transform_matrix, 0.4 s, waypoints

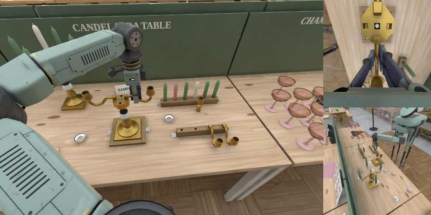R 706 -98 950, 1 2 -100, 97 -26 0, 10. Base. Camera 232 -30 1353, 67 -26 -70, -36 -93 0
matrix: 0.258 0.966 0.009 0.706 0.966 -0.258 0.019 -0.098 0.021 0.003 -1.000 0.950; gripper: 0.010
base: 0.000 0.000 0.000

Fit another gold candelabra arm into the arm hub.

matrix: 0.258 0.966 0.017 0.706 0.966 -0.258 0.016 -0.098 0.020 0.012 -1.000 0.950; gripper: 0.034
